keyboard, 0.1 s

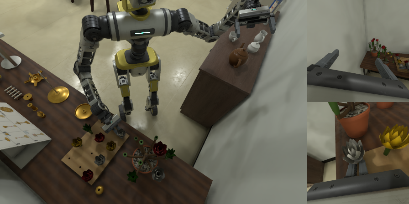R -114 878 261, 63 56 -54, -65 0 -76, 8. L 447 359 552, -16 10 -98, -91 36 18, 110. Base. Camera 918, 7 87 49, 100 -8 0

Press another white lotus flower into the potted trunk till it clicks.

R> d1 r12 w1 x1
